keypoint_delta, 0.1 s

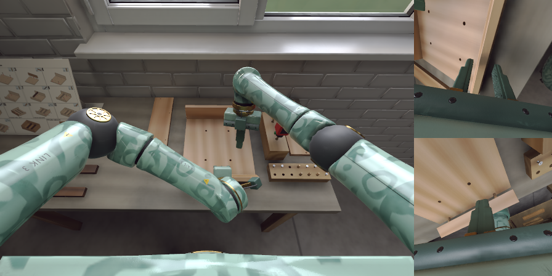R 112 552 360, -1 91 -41, 95 -12 -28, 0. L 41 581 239, 1 84 54, -1 54 -84, 34. Base. Head 0 55. Camera 664, 0 82 57, 100 0 0

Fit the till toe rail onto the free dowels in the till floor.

R500500500500500500500500500 L500503502 B500500500 E500500
